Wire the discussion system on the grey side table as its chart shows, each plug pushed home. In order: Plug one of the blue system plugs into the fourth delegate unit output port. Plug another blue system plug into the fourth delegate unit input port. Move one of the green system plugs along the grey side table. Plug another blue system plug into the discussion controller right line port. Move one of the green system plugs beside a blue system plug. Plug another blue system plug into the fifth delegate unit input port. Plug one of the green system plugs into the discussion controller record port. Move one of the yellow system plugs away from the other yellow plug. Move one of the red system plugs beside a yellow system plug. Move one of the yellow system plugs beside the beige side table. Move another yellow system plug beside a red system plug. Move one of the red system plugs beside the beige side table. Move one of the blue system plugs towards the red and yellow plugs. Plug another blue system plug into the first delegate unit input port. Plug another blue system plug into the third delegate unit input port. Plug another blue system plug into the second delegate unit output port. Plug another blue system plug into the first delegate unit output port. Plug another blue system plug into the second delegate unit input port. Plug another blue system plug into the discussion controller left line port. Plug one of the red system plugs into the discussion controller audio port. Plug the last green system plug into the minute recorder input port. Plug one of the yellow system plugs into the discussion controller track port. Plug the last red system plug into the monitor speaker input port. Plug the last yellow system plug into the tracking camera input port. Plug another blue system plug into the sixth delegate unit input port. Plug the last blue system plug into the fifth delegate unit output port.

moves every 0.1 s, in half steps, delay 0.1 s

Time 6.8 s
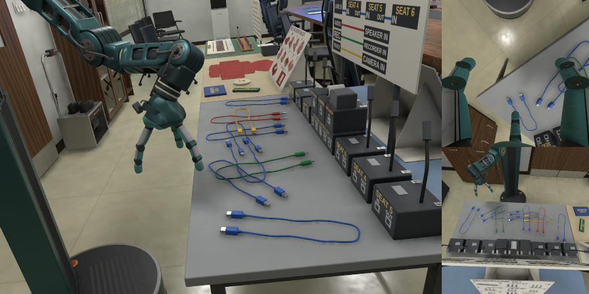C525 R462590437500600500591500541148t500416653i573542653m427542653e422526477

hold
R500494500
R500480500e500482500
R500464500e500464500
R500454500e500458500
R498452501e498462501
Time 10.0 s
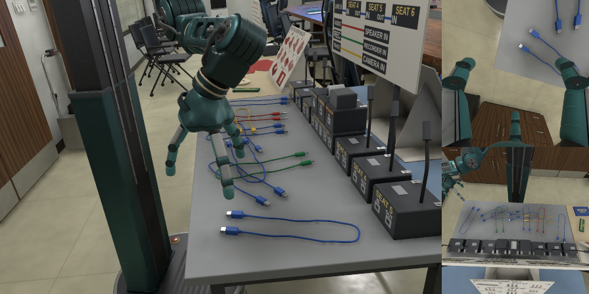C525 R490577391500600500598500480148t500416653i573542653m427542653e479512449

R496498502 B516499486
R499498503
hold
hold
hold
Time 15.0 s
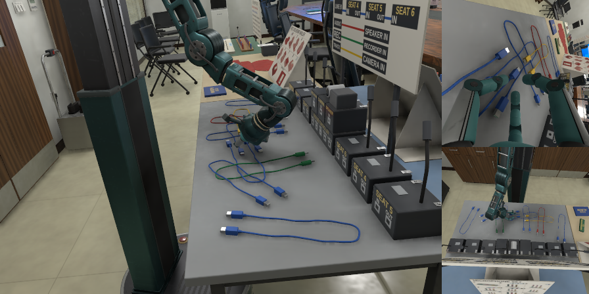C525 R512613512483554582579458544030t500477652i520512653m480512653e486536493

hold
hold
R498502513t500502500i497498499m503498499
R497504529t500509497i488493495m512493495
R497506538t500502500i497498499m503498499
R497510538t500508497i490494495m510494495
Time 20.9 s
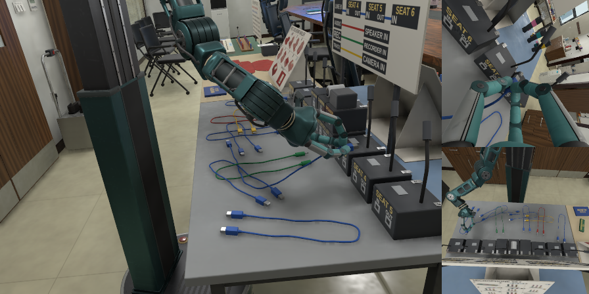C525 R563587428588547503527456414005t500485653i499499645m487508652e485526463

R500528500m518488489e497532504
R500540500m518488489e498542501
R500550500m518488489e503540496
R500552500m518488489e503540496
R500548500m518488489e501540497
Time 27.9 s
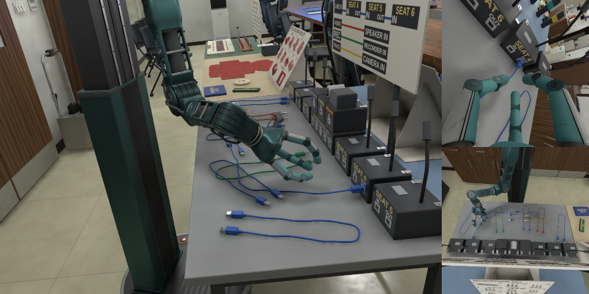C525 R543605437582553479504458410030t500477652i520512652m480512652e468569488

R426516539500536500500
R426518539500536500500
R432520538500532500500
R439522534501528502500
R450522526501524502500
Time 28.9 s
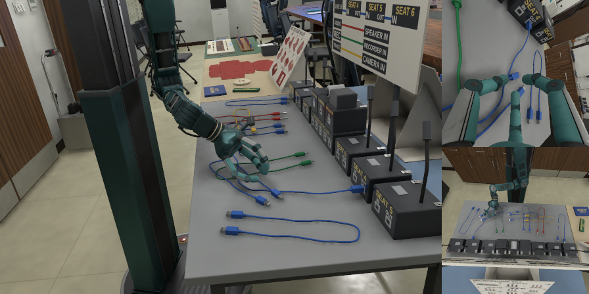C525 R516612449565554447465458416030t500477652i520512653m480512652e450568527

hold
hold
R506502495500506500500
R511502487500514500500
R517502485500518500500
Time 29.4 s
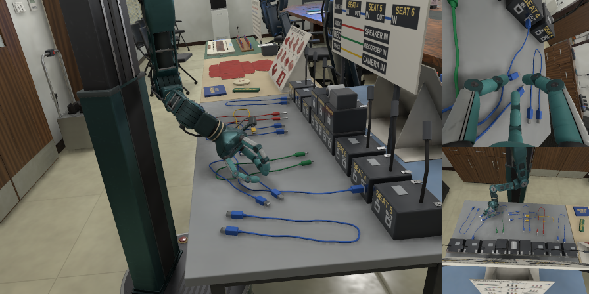C525 R517613448563555445463459417030t500477652i520512653m480512652e450568527

R519502484500518500500
R518506482500522500500
R515508481498524501500
R514508484498524501500
R513510486500524500500
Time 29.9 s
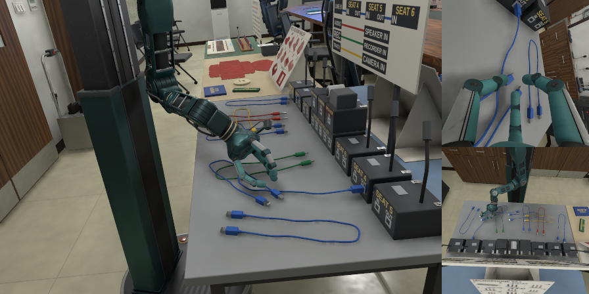C525 R521614443550555433447458427030t500477652i520512653m480512652e446568524

R512510489500520500500
R510510493499516498500
R508516494499510498500
R507522492500506500500
R503520494
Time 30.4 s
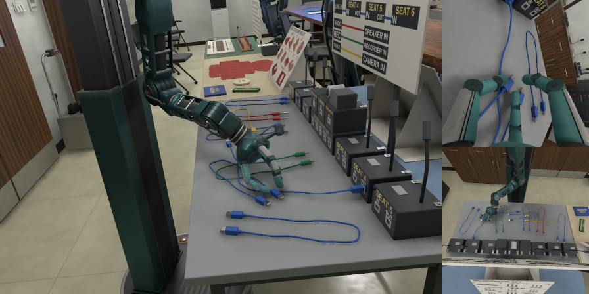C525 R524618440539554426436458436030t500477652i520512653m480512652e445569519

R504516498t500503500i497499500m502499500
R502510499t500508500i493496500m507496500
R500510500t500502500i496498499m503498499
Rt500510495i485491492m515492493
Rt500520489i473485482m527485482
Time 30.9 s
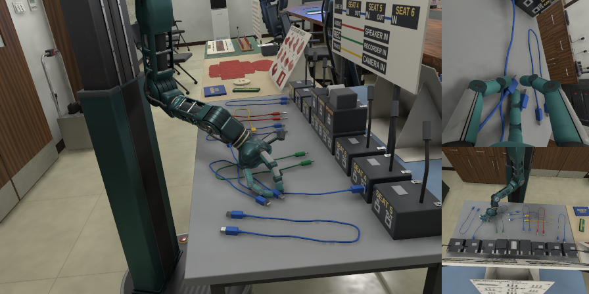C525 R525621440539554425435458436018t500483652i515509652m484509652e446569518

R497506499t500527484i469482475m533481474
Ri480488483
Ri483490486
hold
hold
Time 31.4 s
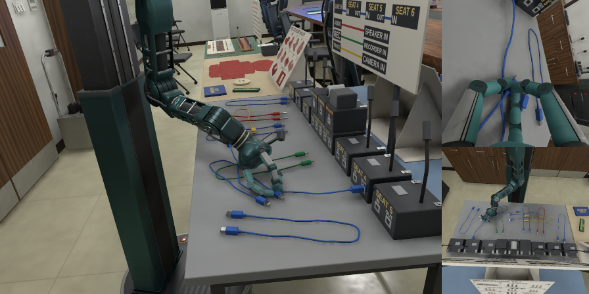C525 R524621439539554425435458436003t500486650i500500643m486508651e446569518

hold
R501488502501498502500
R505470502501494502500
R518458500500486500500t500523486i486492489m529483478
R530458500499476498500t500517491i492496495m523487485
R538460498497470499500
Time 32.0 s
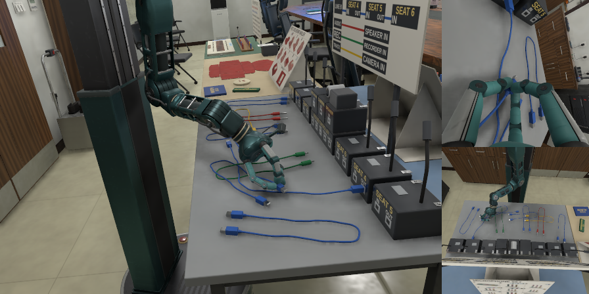C525 R527614440544554428441458431004t500486651i500500643m486508651e446569518

R542464498497466499500
R544474497499464498500t500518490
R544482497498464496500
R542490498498464496500
R542494498499464498500
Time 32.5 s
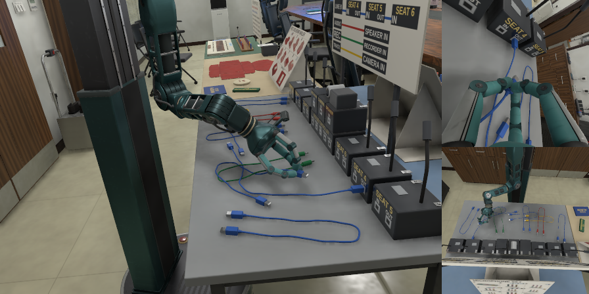C525 R539607440566551446465457417004t500485651i500500644m486508651e454571510

R542498498499464498500
R542502498499464498500t500519489i490494493m525486483
R539508498499464498500t500518490i492495494m523486484
R539512498501464497500
R542520498501464497500
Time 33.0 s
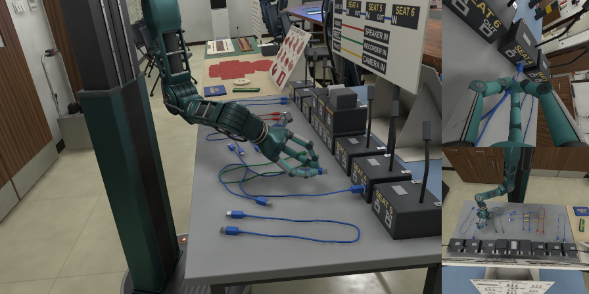C525 R551608440582549471495456410004t500485651i500500644m486508651e464571497

R542526498499466498500t500519489i491494493m525486483
R538528498499468498500
R533528499500470500500t500522487i488493490m528484480
R527524500500476500500t500524485i485491487m531482476
R521518501500484500500t500526484i484491486m532481475
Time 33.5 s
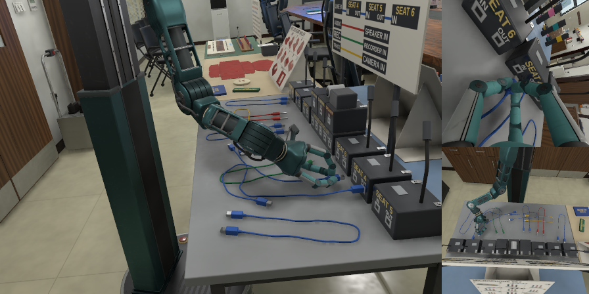C525 R562614441588547497521456413004t500486651i500500644m486508651e476566481

R512510501501492502500t500523486i486492488m529483477
R504502500499496503500t500518490i492495494m523487484
hold
hold
R507498501501504497500
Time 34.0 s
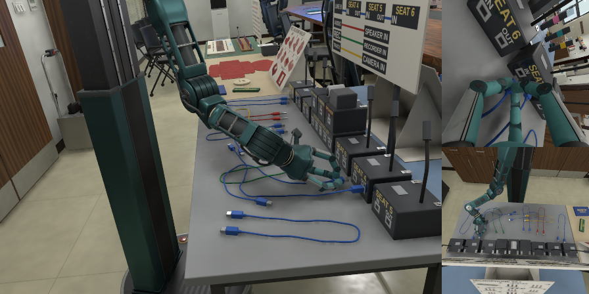C525 R564616441588548503527456414004t500485651i500500644m486508651e480563475

R513494500502506495500
R513496502
R510498502
R509500500
R509500500
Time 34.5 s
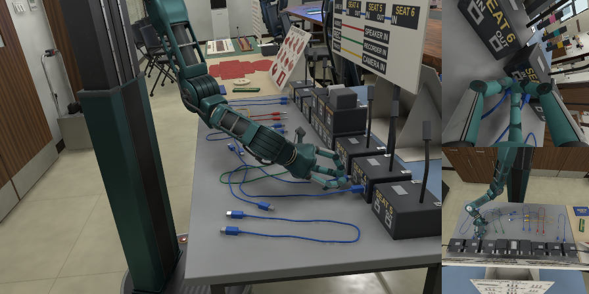C525 R567615441589546501523456413004t500485651i500500644m486508651e481563476

R509500500
R507500501
R507500501
R512498501
R514498502t500519489i491495493m525485483
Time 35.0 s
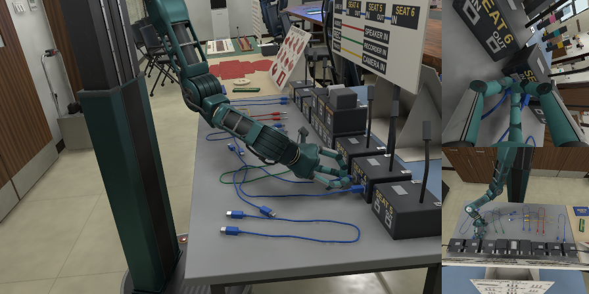C525 R569616441589546501523456413004t500485651i500500644m486508651e482562475

R516500501t500522487i488493490m528484479
R518500500t500524485i485491488m531482476
R518500500500500500500t500526483i484491486m532481474
R521500501500500504500t500526484i485491487
R522500500498500505500
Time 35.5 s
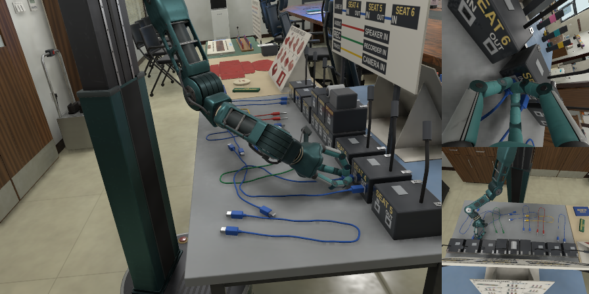C525 R570615441588547501524457413004t500486651i499500643m486508651e484561474

R521502501500500496500
R515504499500500487500
R513502500
R513500500498500501500
R507500501500500504500
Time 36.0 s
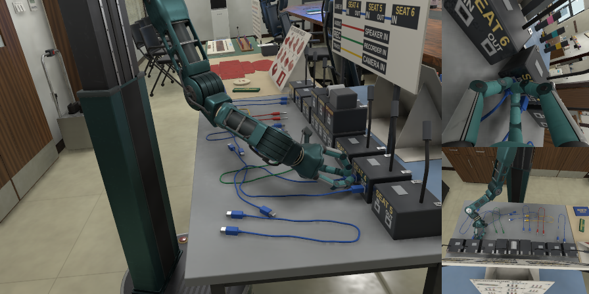C525 R571615441590544500522456413004t500486651i499500643m486508651e484561474

R500500500
R498500501
Rt500525484i484491486
hold
Rt500520488i489494491m526485481
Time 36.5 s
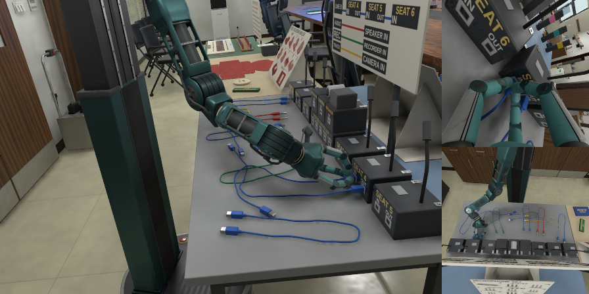C525 R571615441589546500523456413004t500486651i500500644m486508651e484561474

Rt500513493i494496495m518490489
Rt500505498i498499499m507496497
Rt500499500i501500500m500500501
Rm499500500
Rt500499499i502501500m499500499
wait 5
R490488498t500496501i503502501m498501500
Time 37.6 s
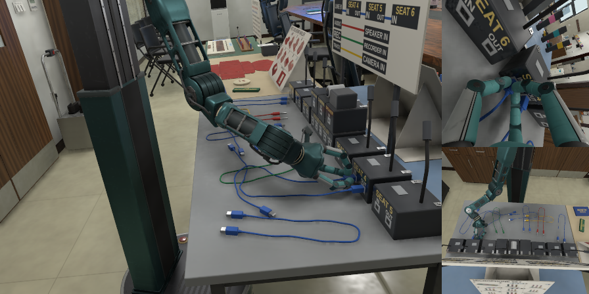C525 R571615441589546501523456413008t500483651i502501644m484509651e484561474

R479474499
R470462500t500497500
R469456501498498501500t500499500i509505504m499501500
R472472508498490505500t500499501i512507506m498501501
R481498515500484509500t500498501i512507506
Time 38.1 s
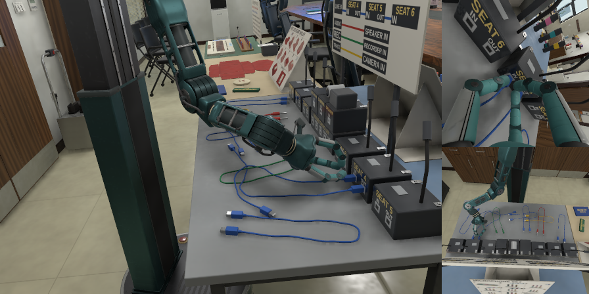C525 R565608441589546501524456414016t500479651i506503645m482510651e479564478

R491512514500484509500i508505504
R498516510499486507500i505503502
R501510506
R499502503499498503500i502501501
hold
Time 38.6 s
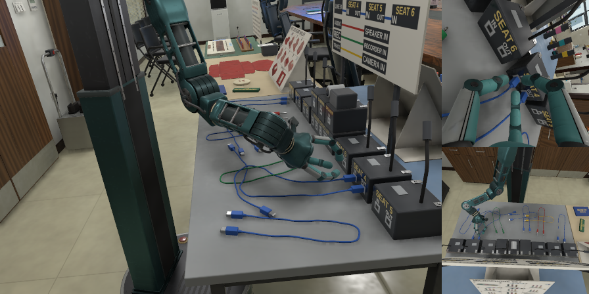C525 R563610445585552511537457417028t500477652i519511652m480511652e481563476

R500500500500500500500
hold
B499500501
B491500509
B477500523
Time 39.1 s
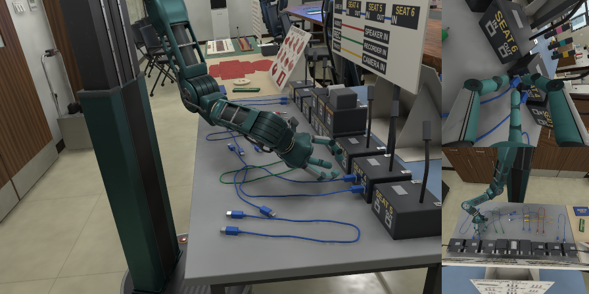C525 R562610445584552511537457417029t500477652i520511652m480511652e481563476

R496496505 B463499539
B452498550
B446497556
B446497555
R502500499 B452498547
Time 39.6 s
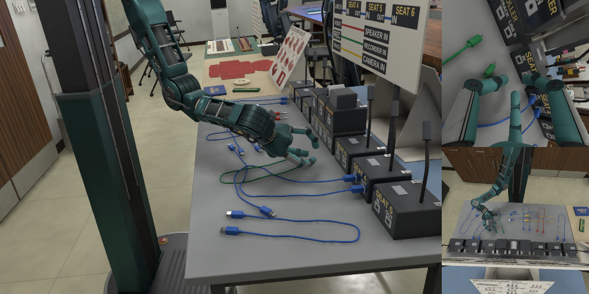C525 R550609468582552523549457424029t500477652i520511652m480511652e464563486

B463499536
R505504497 B478499522
R505504497
hold
hold
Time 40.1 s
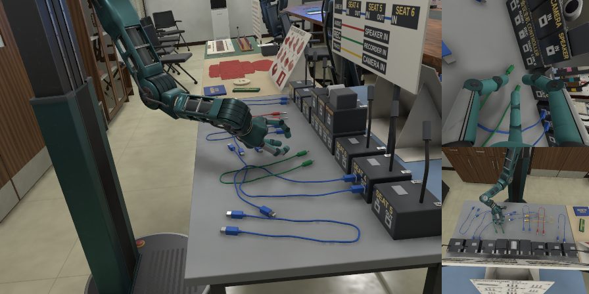C525 R537609484579552533557457430029t500477652i520511652m480511652e450563492

hold
hold
hold
hold
R502502499
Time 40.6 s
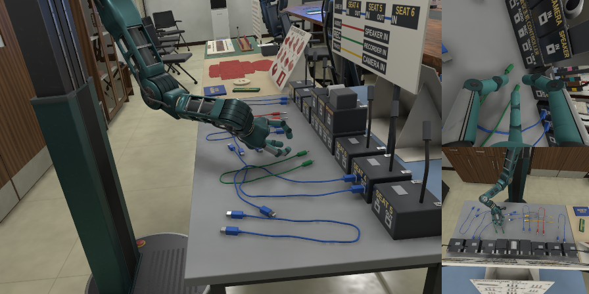C525 R538609483579552533557457430029t500477652i520511652m480511652e451563492

hold
hold
R505498504498496501500
R512500510499494503500
R512512510499494503500
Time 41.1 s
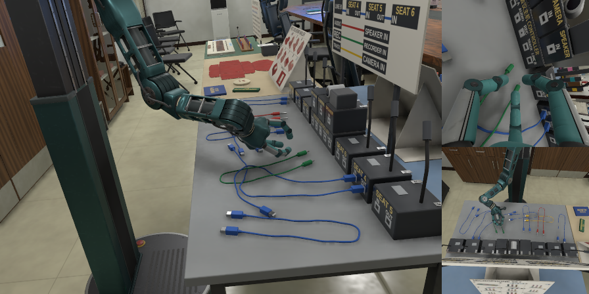C525 R538610483578553533558457431029t500477652i520511652m480511652e451563492

R509520509499496503500
hold
R501504502
hold
hold
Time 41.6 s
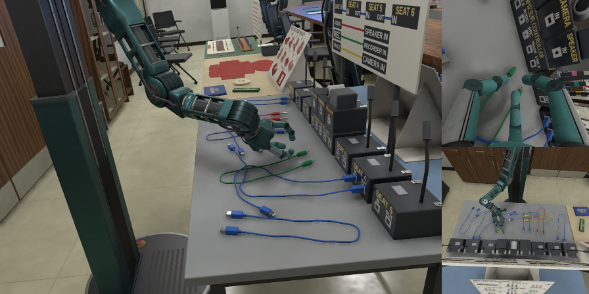C525 R540612485576554535561458433029t500477652i520511652m480511652e454561491

R512500505
R527502513
R536508517500502500500
R536512517
R531518516
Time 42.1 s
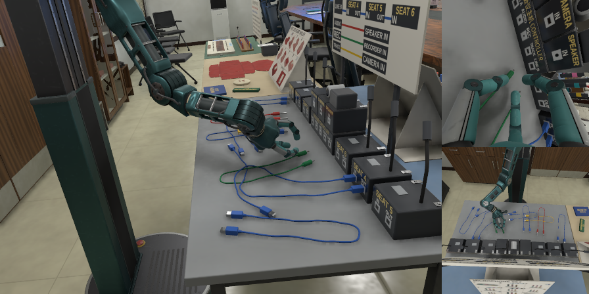C525 R545613488576554535561458433029t500477652i520511652m480511652e458560491

R524524512
R517524507
R509522504t500502500i498499500m502499500
R505518502498502501500i497498499m503498499
R503514501t500505498i493496497m507496497
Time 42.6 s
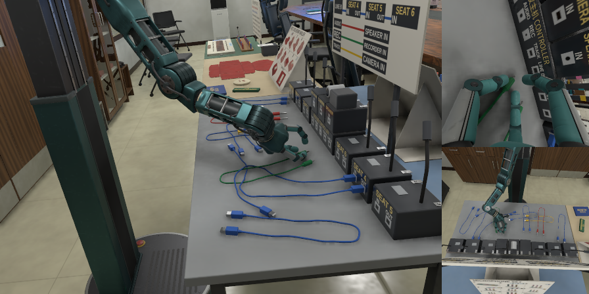C525 R551619491577554535560458432028t500478652i520511652m481511652e465555489

R501508502t500501500i499500500m501500500
R500506500t500502499i497498499m503498499
R500506500t500502500i496498499m504498499
hold
Rt500502500i496498499
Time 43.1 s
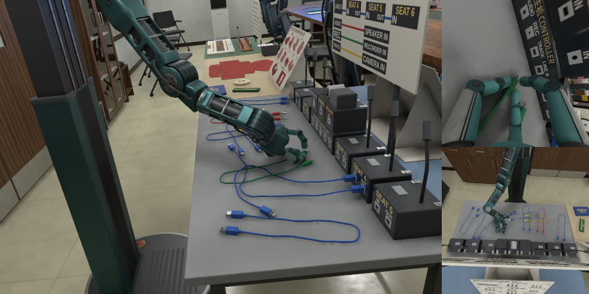C525 R552621491577554534560458432016t500483650i514508651m486508651e466554489

Rm503498499
Rt500502500
Ri499499500m504498499
hold
Rt500502499i499499499m504497498
Rt500503499
hold
Rt500504499i498499499m506497497
Rt500507497i494496497m511494495
R500500500t500508497i493496497m511493494
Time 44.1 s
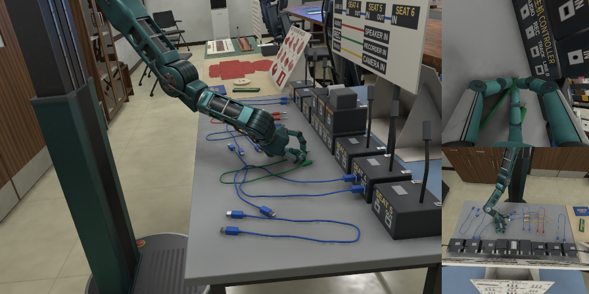C525 R552621491577555534560458432010t500485651i509505649m487507651e466554489

R499488498
R495472494500502500500t500507497i499499500m509495495
R492460484500508500500t500506498i502501502m507496497
R489458474502514499500i502501501
R490466460502522499500t500506497
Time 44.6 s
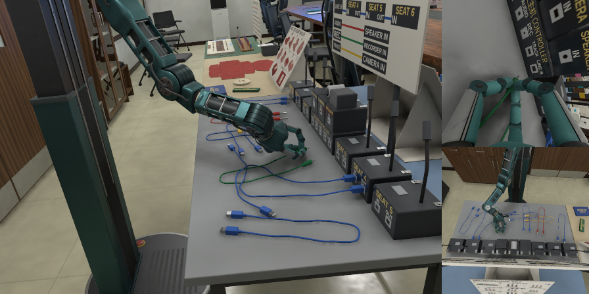C525 R551616489577555532558458431006t500485651i504502647m488507651e462558490

R492478450500528500500t500505498i502501501m506496497
R495486442500532500500t500503498i503502502m504498498
R497492438502536499500
R501502441502536499500
R502510447500534500500
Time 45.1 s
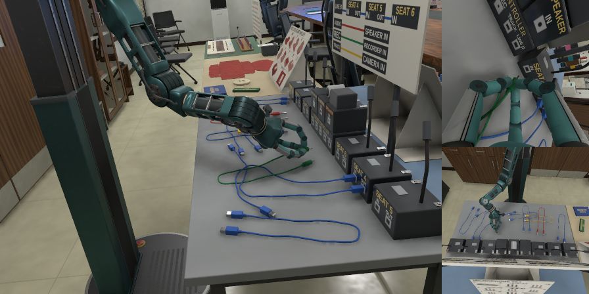C525 R549610474583555510537459417009t500485651i508504649m487507651e454561491

R501514454500532500500
R503518462499528498500
R504528473499520498500
R501534481498512501500t500504498i500500499
R502530490t500504499
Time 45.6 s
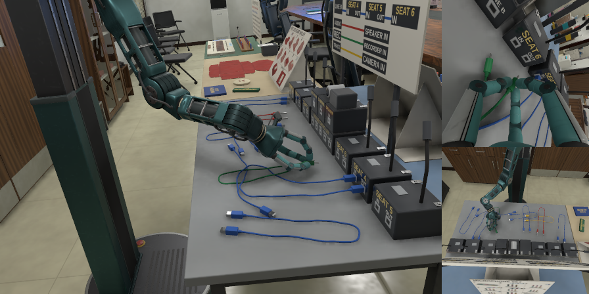C525 R550615462583554488513459410010t500485651i508505650m487507651e452562491

R501524497500502500500
R499514503i501500501
R499506503
hold
R500502500
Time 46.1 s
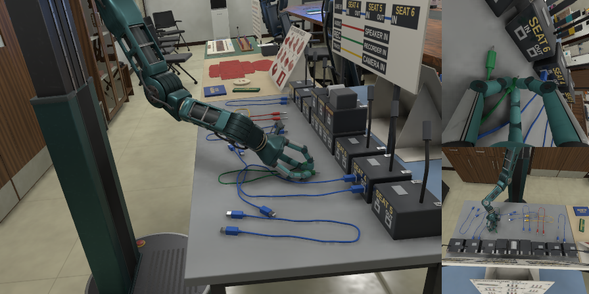C525 R550621461583554485511458410010t500485652i509505650m487507651e454562491

hold
hold
R500498500t500503499m503498499
Rt500501500m501499500
Rt500499500m499500500
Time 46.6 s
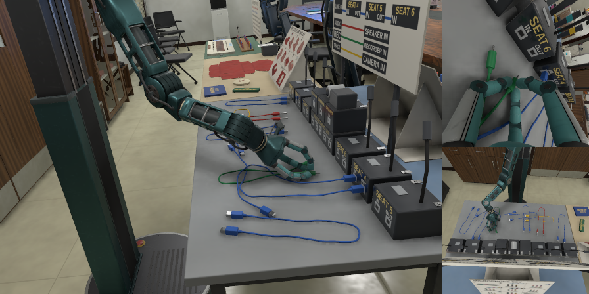C525 R550621461583555485511458410010t500485652i509505650m487508652e454561490

Rt500499500i501501500
Rt500498499i502501500m498501499
Rt500498499i503502500
Rt500495500i507504501m495503500
Rt500495501i508504502
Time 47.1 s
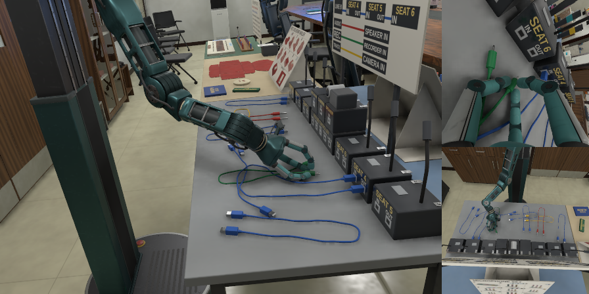C525 R550621461583555485511458410016t500482652i511506650m485509651e454561491

Ri507504502m496502501
hold
Rt500497501i503502501
hold
hold
R500482500
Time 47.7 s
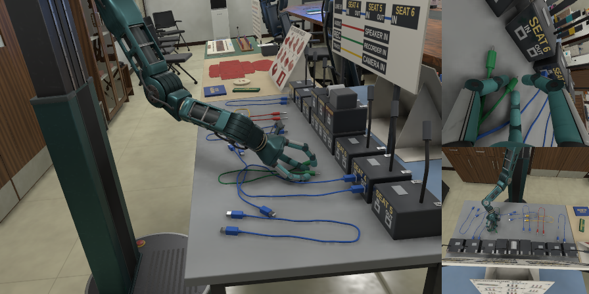C525 R550620461583554485511458410028t500478652i519511652m481511652e454561491

R498462505t500497500
R488452524498498501500t500499500
R475454551496498502500t500501500
R464458573495498503500
R457464586496496505500
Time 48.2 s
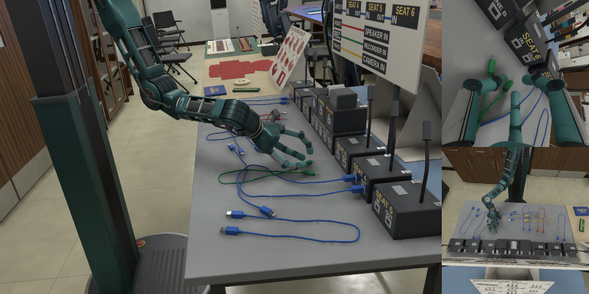C525 R547611466582555485513458410030t500476653i520511652m480511652e448565496

R453476592496496505500
R450484594494496505500
R450488594493494504500
R449492592493494504500
R447494593494494505500
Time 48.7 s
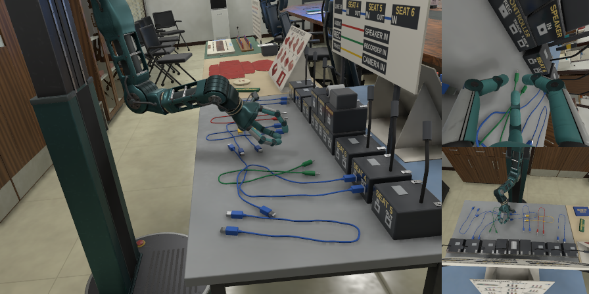C525 R534605491580559485518453414029t500477653i520511652m480511652e430571510

R445496594494494505500
R447496593494494505500
R446496591496494505500
R443496590496494505500
R441498590497492506500
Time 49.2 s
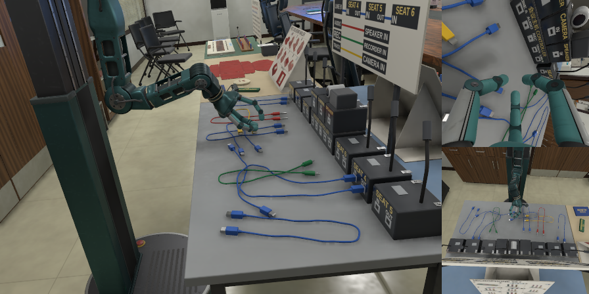C525 R518604517577562485525449418029t500477653i520511652m480511652e413571514

R440498588497490506500
R437498587496490505500
R434498586496490502500
R430500582500488500500
R424500576503486501500
